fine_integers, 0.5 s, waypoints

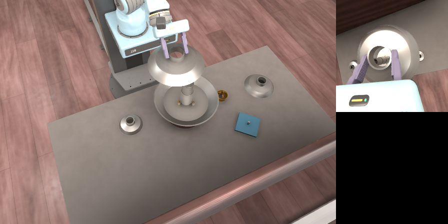R 611 -41 423, 72 -7 -69, -10 -99 -1, 51. Base. Camera 1092 -260 991, -45 21 -87, 41 91 1
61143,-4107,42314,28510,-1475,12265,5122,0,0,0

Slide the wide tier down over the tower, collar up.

60781,2007,39597,28662,-1015,12345,3900,-1,4,0
